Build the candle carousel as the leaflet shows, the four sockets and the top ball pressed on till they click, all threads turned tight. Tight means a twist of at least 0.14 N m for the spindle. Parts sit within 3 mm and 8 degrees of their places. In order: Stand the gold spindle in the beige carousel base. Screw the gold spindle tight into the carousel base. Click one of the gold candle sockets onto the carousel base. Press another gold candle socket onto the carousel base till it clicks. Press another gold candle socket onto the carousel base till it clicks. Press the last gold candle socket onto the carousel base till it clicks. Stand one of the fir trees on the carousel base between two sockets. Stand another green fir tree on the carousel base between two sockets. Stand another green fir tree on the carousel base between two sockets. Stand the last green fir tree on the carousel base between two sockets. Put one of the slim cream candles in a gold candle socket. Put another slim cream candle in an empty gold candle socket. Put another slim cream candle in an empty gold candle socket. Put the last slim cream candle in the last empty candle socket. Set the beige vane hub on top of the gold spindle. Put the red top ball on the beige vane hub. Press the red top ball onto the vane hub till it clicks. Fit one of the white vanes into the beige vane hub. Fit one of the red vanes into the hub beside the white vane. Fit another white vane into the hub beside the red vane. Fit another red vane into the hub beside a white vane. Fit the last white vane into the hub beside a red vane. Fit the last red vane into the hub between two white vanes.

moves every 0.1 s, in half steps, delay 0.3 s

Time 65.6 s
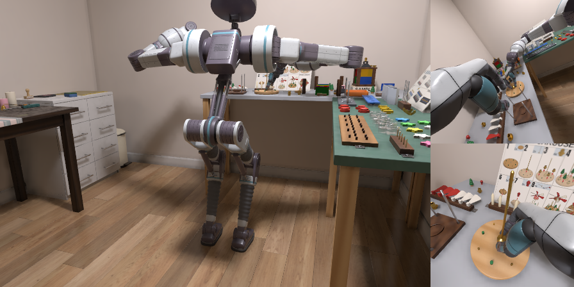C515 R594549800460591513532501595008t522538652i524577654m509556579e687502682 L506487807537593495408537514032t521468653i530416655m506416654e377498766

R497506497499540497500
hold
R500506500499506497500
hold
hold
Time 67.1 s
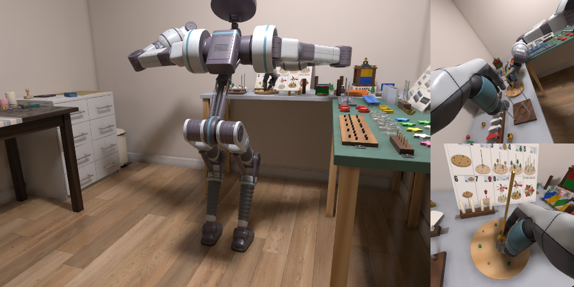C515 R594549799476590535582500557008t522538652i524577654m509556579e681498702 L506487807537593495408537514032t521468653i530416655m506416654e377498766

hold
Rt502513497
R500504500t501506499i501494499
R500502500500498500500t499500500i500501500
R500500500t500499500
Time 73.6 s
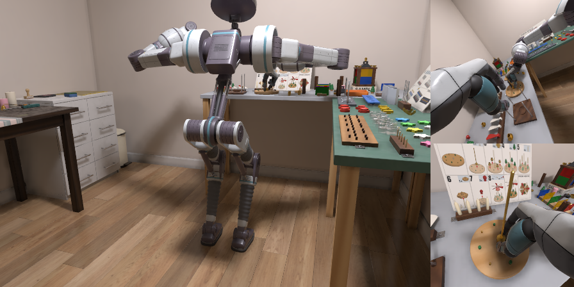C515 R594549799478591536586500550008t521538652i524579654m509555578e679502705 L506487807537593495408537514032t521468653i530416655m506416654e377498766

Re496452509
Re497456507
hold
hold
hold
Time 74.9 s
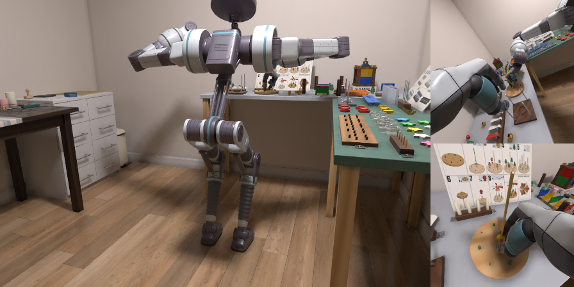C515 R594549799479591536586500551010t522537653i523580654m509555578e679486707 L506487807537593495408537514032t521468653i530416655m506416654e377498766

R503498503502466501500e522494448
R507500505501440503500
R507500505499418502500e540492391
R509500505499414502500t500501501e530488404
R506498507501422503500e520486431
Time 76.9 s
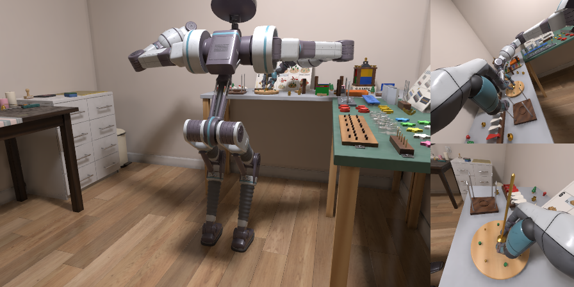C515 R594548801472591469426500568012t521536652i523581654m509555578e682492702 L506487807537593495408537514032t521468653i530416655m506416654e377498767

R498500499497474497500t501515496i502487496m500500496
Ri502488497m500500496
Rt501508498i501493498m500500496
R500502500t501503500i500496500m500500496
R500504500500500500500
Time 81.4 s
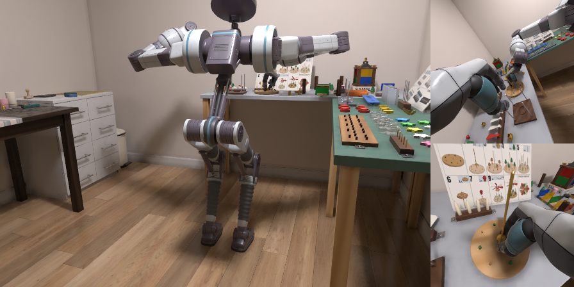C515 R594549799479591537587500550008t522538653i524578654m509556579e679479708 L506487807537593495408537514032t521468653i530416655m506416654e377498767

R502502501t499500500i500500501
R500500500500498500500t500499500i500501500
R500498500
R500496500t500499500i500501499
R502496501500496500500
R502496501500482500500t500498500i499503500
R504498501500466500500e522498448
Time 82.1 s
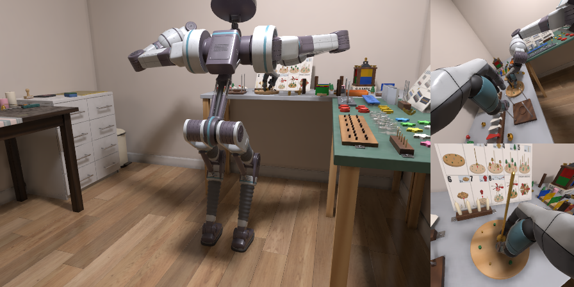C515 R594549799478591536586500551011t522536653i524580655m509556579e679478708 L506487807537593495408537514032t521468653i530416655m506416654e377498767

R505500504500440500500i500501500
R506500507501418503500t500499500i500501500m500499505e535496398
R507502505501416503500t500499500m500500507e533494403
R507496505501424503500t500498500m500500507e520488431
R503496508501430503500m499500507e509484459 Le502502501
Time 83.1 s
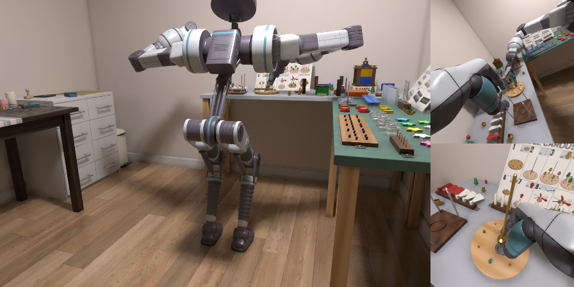C515 R594548800459591505515501599016t522532653i523583654m508555589e686474685 L506487807537593495408537514032t521468653i530416655m506416654e377499767

R500502506499450502500m500500502e504564519
R500500506499448502500
R498500506499448502500
R493498506499440502500
R493500506499430502500e473536575
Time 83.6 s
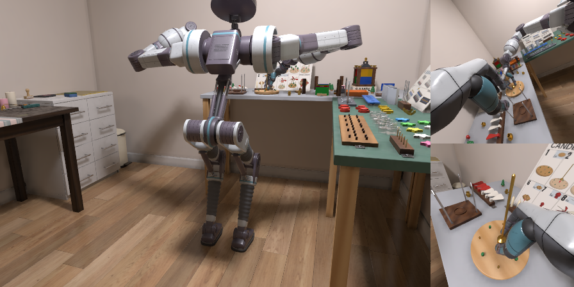C515 R594548800460591488473500596016t522532653i523583655m509555592e686476688 L506487807537593495408537514032t521468653i530416655m506416654e377499767

R491500507499418502500e462530595
R491500507499410502500e449526611
R490502505497410501500t500501500i500499500e444524613
R492500505498428499500t500505500i501495500e450512592
R493500502498452499500t500508500i501492500e463504563
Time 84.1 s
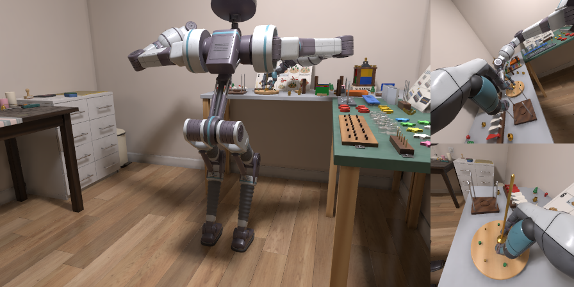C515 R594548801472591469425500566016t522532653i523583655m509555593e681486703 L506487807537593495408537514032t521468653i530416655m506416654e377497766

R498498499499476497500t500501500i500499500
Rt500503499i500499499m500500499
Rt501509497i501493497m500499496
R500502500498500499500t501514496i502487496
R499504502m500500496
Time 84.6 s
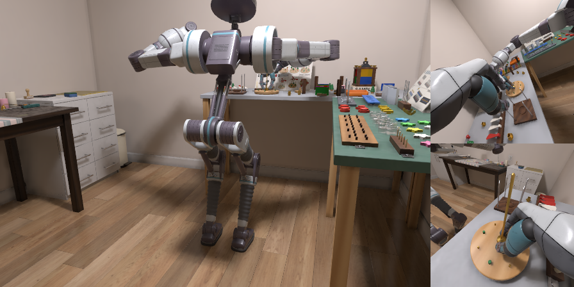C515 R593548801492591459402499518010t521536653i524579655m509555593e671490722 L506487807537593494408537514032t521468653i530416655m506416654e377499767

R500506500500504500500t501513497i502487497m500500496
R502506501500518500500m500500496
R504508500500540500500m500500496
R508508497500570500500t501514496m500500496e547492417
R510508495500590500500e557480389
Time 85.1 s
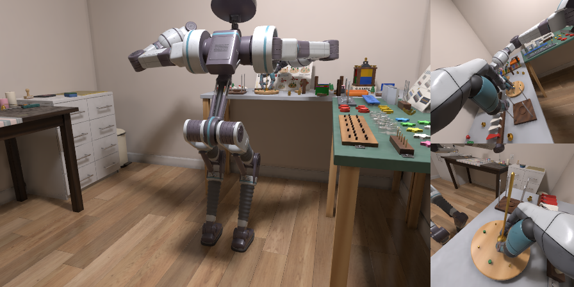C515 R593548801492591458402500518008t522537652i524577654m509554588e671490722 L506487807537593495408537514032t521468653i530416655m506416654e377498767

R511506494502594501500i501489497m500500496e552472387
R509508493502588501500e542466396
R507506492503576499500e530464415
R505506493503562499500i501488496m500501498e520466437
R505508493502554501500e511464455
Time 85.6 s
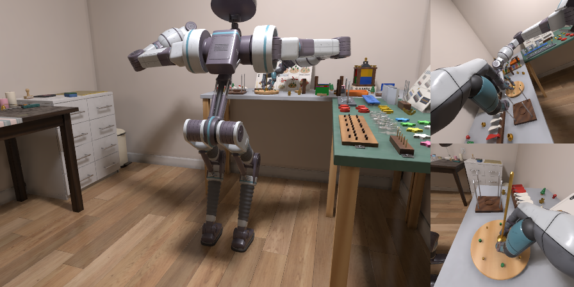C515 R594549801471590469428501570008t522538652i524577654m509554582e681486703 L506487806537593495408537514032t521468653i530416655m506416654e377498766

R504506495500552500500
R503506493500550500500
R501506492501550498500e507502475 Le500502500
R500506494501550498500e509538476 Le500500500
R502506494500550500500e509560482
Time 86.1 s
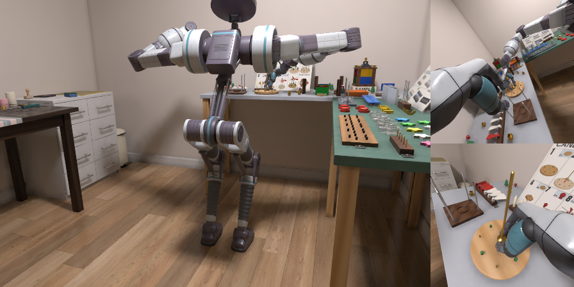C515 R594549800459591489476501597008t523538652i524578654m509555579e686476688 L506487807537593495408537514032t521468653i530416655m506416654e377498766

R501506492500554500500e505562491
R501508492501564498500
R498506493501572498500
R497506492501582498500
R495506492499590497500e467512603
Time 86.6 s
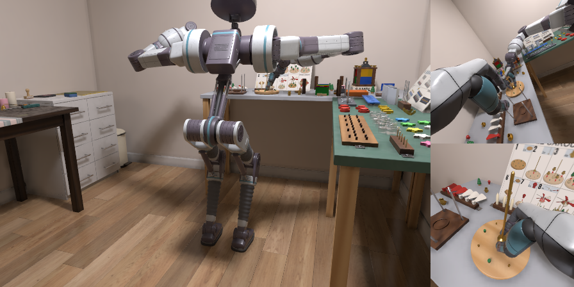C515 R594549800458591508520501598008t522538652i523578654m509555578e688484683 L506487807537593495408537514032t521468653i530416655m506416654e377498766

R494506493499580497500e463506608
R493504495499560497500t499512497i502487496e465502592
R495504496499536497500
hold
hold
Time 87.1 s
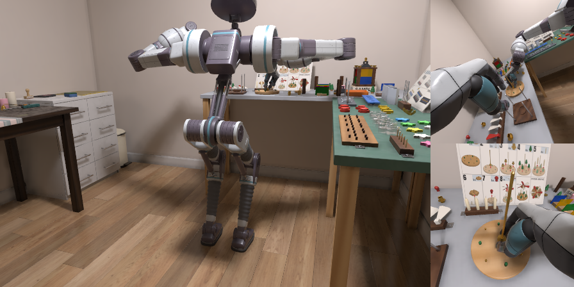C515 R594549799472590533578501563008t522538652i524578654m509555578e683489699 L506487807537593495408537514032t521468653i530416655m506416654e377498767

hold
R500504500t501511497i502488496
R500502500t501505499i501494499
R500500500500498500500t500499500i500501500
R498498499
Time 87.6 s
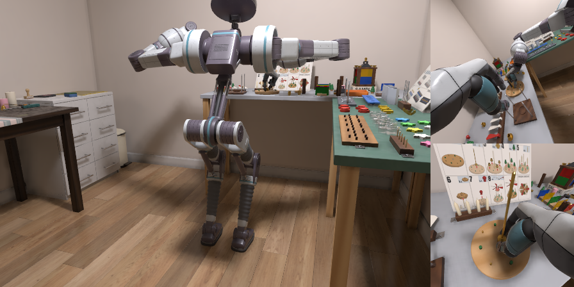C515 R594549799479591537587500550008t521538652i524578654m509555578e680489707 L506487807537593495408537514032t521468653i530416655m506416654e377498767

R500496500500498500500t500499500
R500496500500496500500i500501500
R502496501500484500500t500499500
R504498501500466500500
R506500502500440500500e533492414
R507500505499418502500
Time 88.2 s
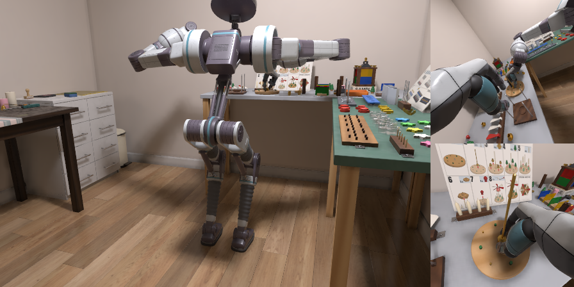C515 R594548799478591536585500552011t521536652i523580654m509555578e680489706 L506487807537593495408537514032t521468653i530416655m506416654e377498767

R509498505501414503500e528486404
R507500505500422504500e522486427
R504498506500428504500i500499500e509478459
R503498508500436504500e503472482
R503496508503444503500
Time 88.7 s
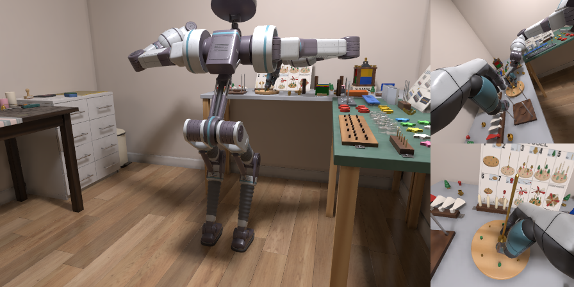C515 R594548799464591519548501588012t521536652i523581654m509555578e687487688 L506487807537593495408537514032t521468653i530416655m506416654e377498766

R502498505503446503500
R502500505501446503500
R501500509499446502500
R499500508499446502500e491548535
R497500507499444502500e489560541
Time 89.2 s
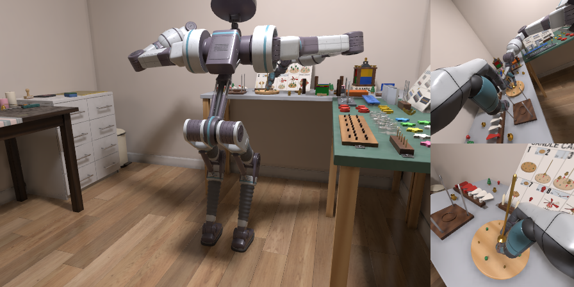C515 R595548799459591497494500600012t521535652i523581654m509555578e687482684 L506487807537593495408537514032t521468653i530416655m506416654e377498766

R498502506499436504500m500500501e483550556
R495500507499424502500
R493500506499412502500
R492500505497404501500e447524617
R490502505497410501500t500500501m500499514e440514618
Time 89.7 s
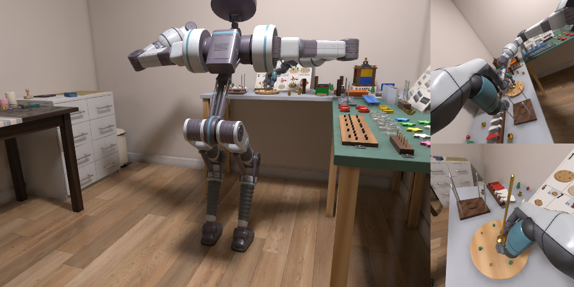C515 R595548800465591478447500585012t521535652i523581654m509555579e685491693 L506487807537593495408537514032t521468653i530416655m506416654e377498766

R490498503498430499500t500503501i499501500e450502592
R496500500498454499500
R498500499497478497500t500504499i500496499m500501502
R500502500497492497500t501511496i502488497m500500497
Rt502517494i503482495m500499496
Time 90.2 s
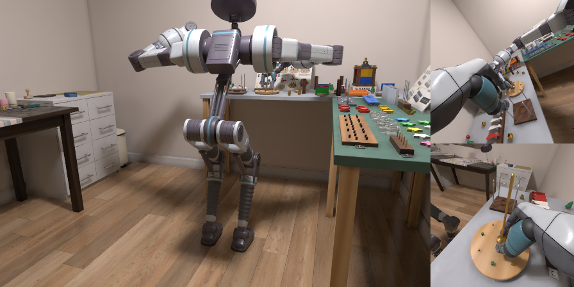C515 R594548801488591460404499527012t521535653i523581654m509554590e674497718 L506487807537593495408537514032t521468653i530416655m506416654e377498767

R500502500t502517495m500500496
R500504500t502517495i503484495m500500496
R500506500500506500500i502484495m500500496
R503508499500518500500m500500496
R505508498500538500500m500500496
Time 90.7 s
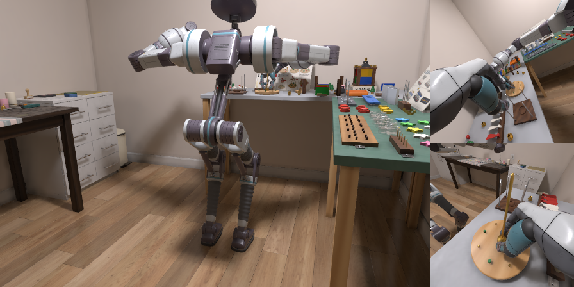C515 R594548801493591458401500517007t522538652i524578654m509554589e671497722 L506487807537593495408537514032t521468653i530416655m506416654e377499767

R508508497500564500500e546494419
R510508495500584500500m500500496e556484393
R511508494502592501500e556476382
R509508493502586501500
R507506494502566501500t500517495m500501498
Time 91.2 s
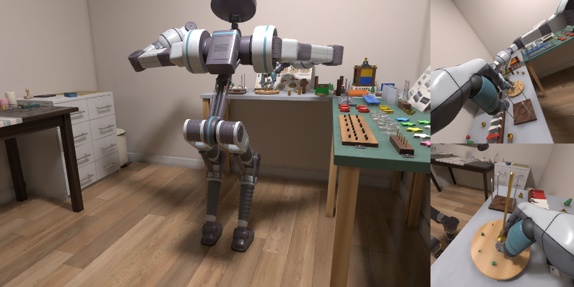C515 R594549801483590461409501541007t522538652i524578654m509554583e676497713 L506487807537593495408537514032t521468653i530416655m506416654e377498767

R505506498502542501500
R503508499502520501500
hold
hold
R503506499500508500500
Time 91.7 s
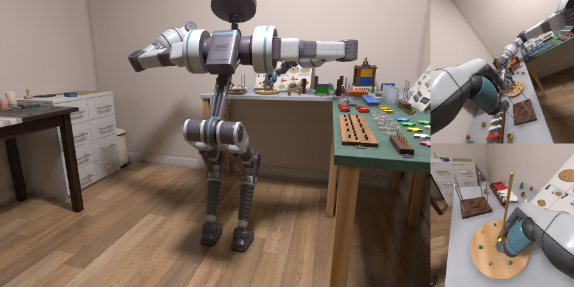C515 R595549800463590479450500587008t523538652i524578654m509555579e685491692 L506487807537593495408537514032t521468653i530416655m506416654e377499767

R503506499498514499500
R503506497499526497500
R503506497501534498500e506480474
R504506495500540500500
R504506495500540500500
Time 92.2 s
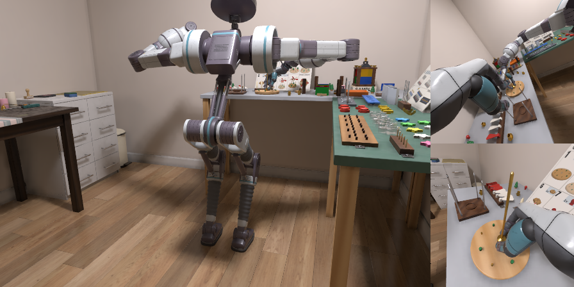C515 R595549800461590482457500590008t523538652i524578654m509555579e686490690 L506487807537593495408537514032t521468653i530416655m506416654e377499767

R504508495500542500500
R501508496501542498500
R502508494501542498500e502494490
R502508494500540500500
R501508496500530500500
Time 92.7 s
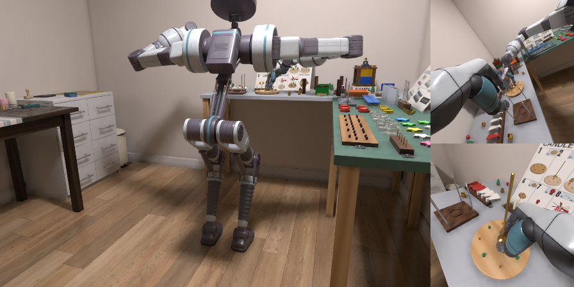C515 R595549800458590495488500599008t521538652i524578654m509555579e688486683 L506487807537593495408537514032t521468653i530416655m506416654e377498766

R503508499498520499500
R503508499499516497500t505516496
R500500500500496500500
hold
R502502501t507516496
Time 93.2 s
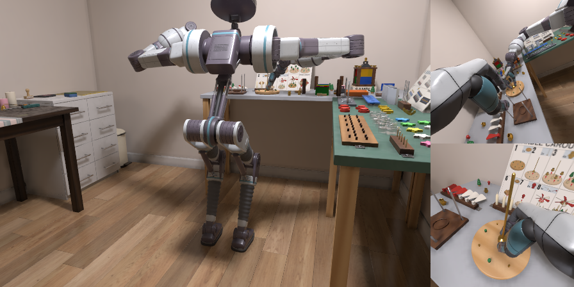C515 R595548799458590507516500599008t518539652i524579654m509555579e688486682 L506487807537593495408537514032t521468653i530416655m506416654e377498767

hold
hold
R500504500500506500500
R500506500500510500500
R501506498500510500500
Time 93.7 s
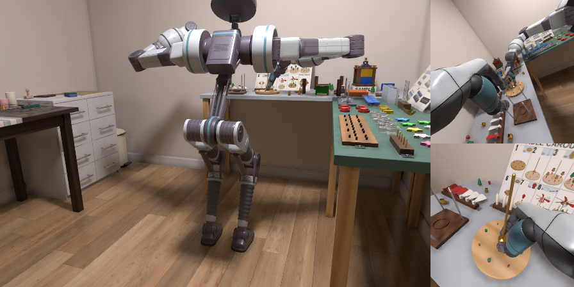C515 R595548799458590506514500599008t519538652i523579654m509555579e688486682 L506487807537593495408537514032t521468653i530416655m506416654e377498767

R501504498500510500500
hold
R502504501500504500500
hold
hold
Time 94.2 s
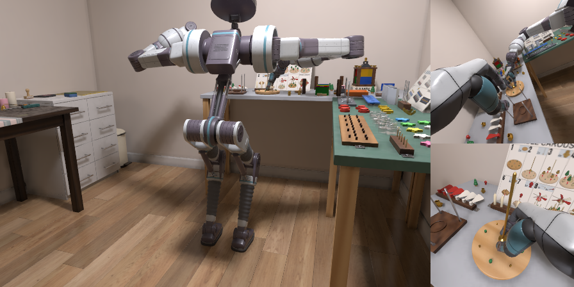C515 R595549799458590509520500598007t521539652i524578654m509555579e688487682 L506487807537593495408537514032t521468653i530416655m506416654e377498767

R503506499500504500500
R503506499500508500500
R501506498500512500500
R501506498498512499500
hold
hold
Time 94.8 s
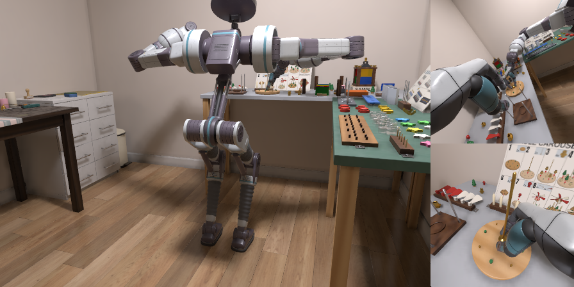C515 R595549799458590510523500597007t521539652i524578654m509555579e688488682 L506487807537593495408537514032t521468653i530416655m506416654e377498767

R503504499t503512497i501488497
R503502499t501504499i500496499
R503500499t500499500i500501500
R501498498
R500498500t500499500
R500496500i500500499
Rt500499500
Ri500501500
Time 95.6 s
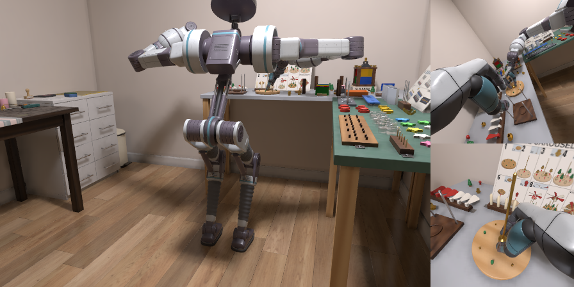C515 R595549799459590512528500596010t521537653i523580654m509555579e688488682 L506487807537593495408537514032t521468653i530416655m506416654e377498767

hold
hold
R499500502500484500500e501490496
R500500504500466500500
R502500505500454500500i500499500e500470500
R502500507500448500500t501498500i499500500m500499505
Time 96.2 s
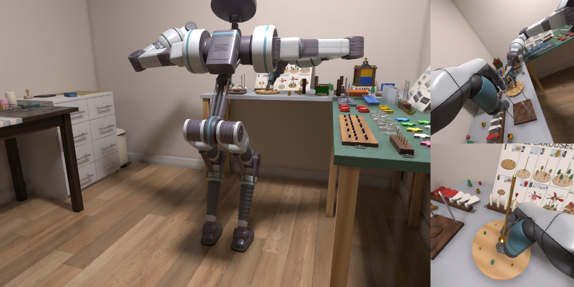C515 R595548799459590512528500596012t521536653i523582654m509555579e688488682 L506487807537593495408537514032t521468653i530416655m506416654e377498767

R503498510502446501500m500499506
R501498509499446502500t500498500
R501500509499444502500e492538533
R499500508500440500500e488558543
R498500506501436503500i500501500m500500503e485550550
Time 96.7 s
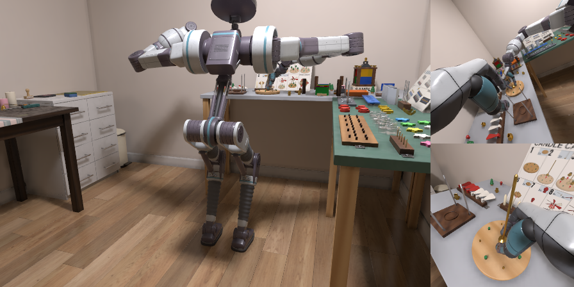C515 R595548800458591496490500599013t521534653i523581654m509554583e688483684 L506487807537593495408537514032t521468653i530416655m506416654e377499767

R495500507499428502500
R492500510499416502500t500499501i499503501m500500506
R491498507499420502500t500503501i500499501m499500506
R494500504499436502500t500507500i500494500e463512580
R497498503498462499500t500501500i501490500
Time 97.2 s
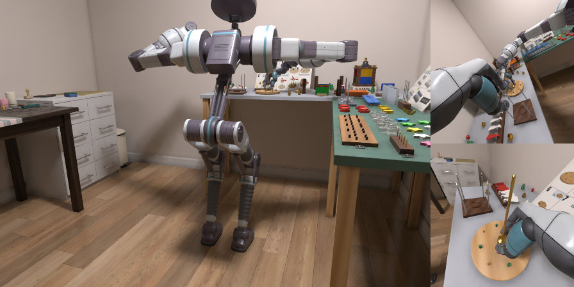C515 R595548800467591475440500580014t521533653i523582654m509554587e684493695 L506487807537593495408537514032t521468653i530416655m506416654e377499767

R497498501i501495500
Rt500503499i500499499
R502502501500498500500t501512497i501493497m500500498
R502504501t501519495i502486495m501500496
R500506500t502521494i503481494
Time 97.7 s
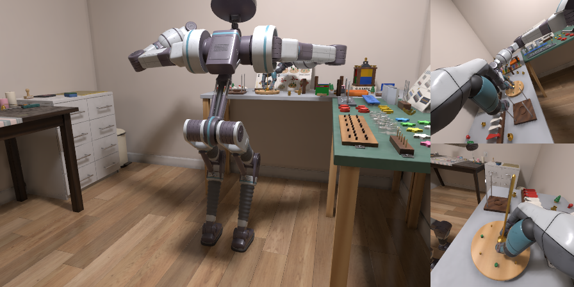C515 R594548801481591463411499545012t521534654i523578655m508554592e677497711 L506487807537593495408537514032t521468653i530416655m506416654e377498767

R500506500m500500496
R500508500498502499500m500500496
Rm500500496
R500508500500504500500m500500496
hold
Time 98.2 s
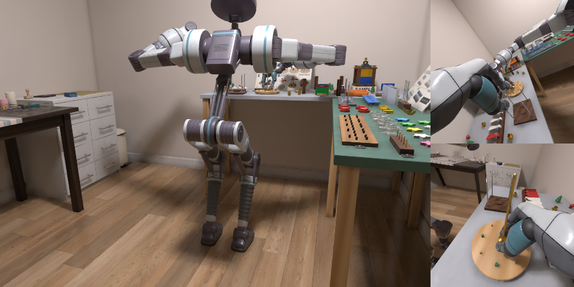C515 R594548801481591463410499544007t522538653i524577654m509554588e677497711 L506487807537593495408537514032t521468653i530416655m506416654e377498767

Rm500500496
hold
hold
R502508501500504500500t501519495m500501498
R502508501500506500500
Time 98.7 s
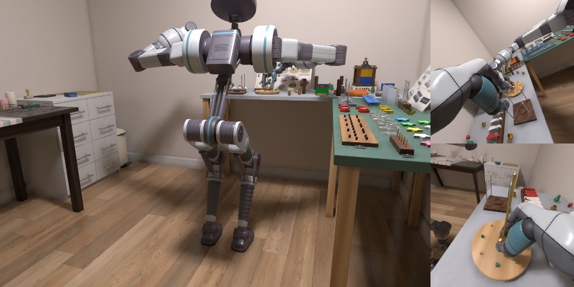C515 R594549801480591463411499546007t522538653i524577654m509554582e677497711 L506487807537593495408537514032t521468653i530416655m506416654e377498767

R502508501500512500500
R502510501500518500500
R503510499500520500500
R504510500500520500500
R502510501500516500500
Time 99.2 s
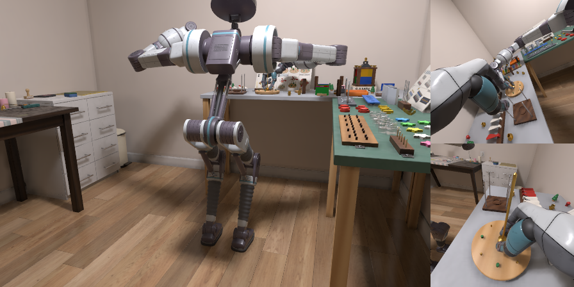C515 R594548801479591464413499550008t521538653i524577654m509555579e678497709 L506487807537593495408537514032t521468653i530416655m506416654e377498767

R502510501500512500500
R502510501500508500500
hold
Rt505519495i502483495
hold
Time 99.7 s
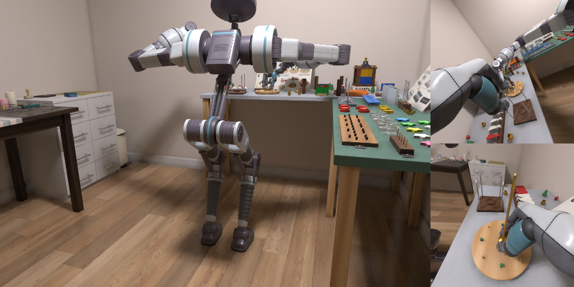C515 R594548801474591467421500561007t519538653i524577654m509555579e680496705 L506487806537593495408537514032t521468653i530416655m506416654e377498767

Rt504514496i502487496
R502508501t501505499i500495499
R502506501t500499500i500500499
R502504501
R502502501t500499500i500500499
R500500500t499499500i500501500
R500498500t499497500i500502500
Rt499496500i500503500
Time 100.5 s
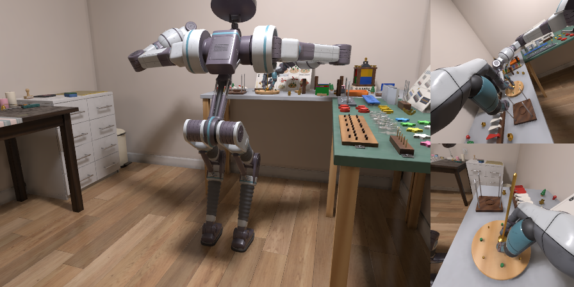C515 R595548801474591467422500563010t520537653i524579654m509555579e681496704 L506487807537593495408537514032t521468653i530416655m506416654e377498767

Ri500502500
Rt501498500m500499505
Rt502499500i499501500m500500507
Rm500500507
R504494506i499501500m500500507
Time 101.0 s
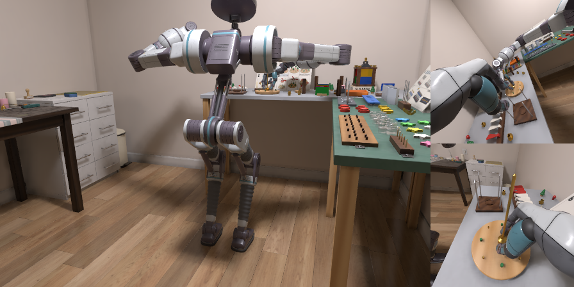C515 R595548801473591467422500563016t519533653i524583654m509555579e681496704 L506487807537593495408537514032t521468653i530416655m506416654e377498767

R508488512m500500503e497490507
R513480518m500500503e496486509
R516474521m500500503e496486511
R520470525
R520470525m500500502
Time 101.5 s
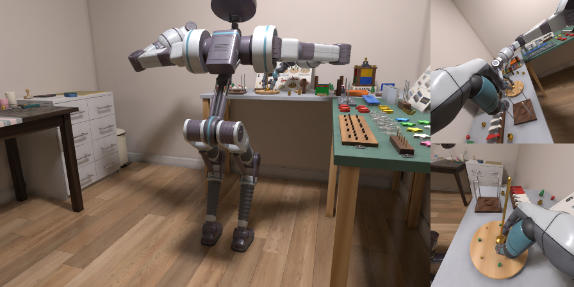C515 R596547802473591467422500563016t521532653i523584654m509555589e681496704 L506487807537593495408537514032t521468653i530416655m506416654e377498767

R518476520m500500502
R512482513i500501500
R505490508
hold
hold
